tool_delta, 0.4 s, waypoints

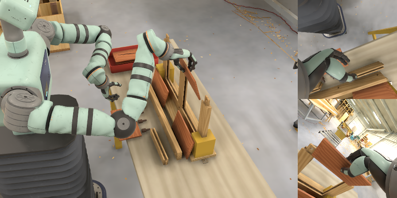R 138 724 978, 29 95 6, 94 -30 19, 9, tips 13 29 104, 18 50 106, 3 52 104. L -146 968 1142, 68 44 58, 32 -90 31, 40, tips 12 -13 104, 18 -66 105, 3 -66 105. Base. Camera 1075, 0 67 75, 100 0 0

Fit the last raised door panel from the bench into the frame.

R501507503499499500491t502514495i499487495m500498499 L418394437497457524501t500500500i500500500m500500500 B500500500
